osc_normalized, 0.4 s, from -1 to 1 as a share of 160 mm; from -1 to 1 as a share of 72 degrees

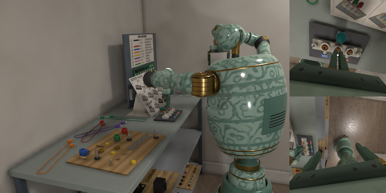R 408 -236 332, 0 0 -100, -57 -82 0, 110. L 555 81 77, 1 -1 -100, 60 -80 1, 7. Base. Camera -752 1056 537, 83 -51 -23, -53 -85 -6

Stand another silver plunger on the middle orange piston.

[0.000, 0.000, 0.000, 0.000, 0.000, 0.000, -1.00, 0.001, 0.001, -0.051, 0.000, 0.000, 0.000, 1.00, 0.000, 0.000, 0.000]
